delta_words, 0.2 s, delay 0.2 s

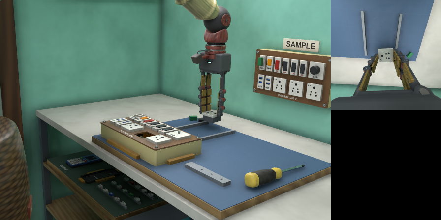R 157 296 1183, 0 100 0, -68 0 73, 47. Camera 380, 1 25 97, 100 -2 0

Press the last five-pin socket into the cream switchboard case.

R left 59 up 41 near 63 ccw 24 close 9
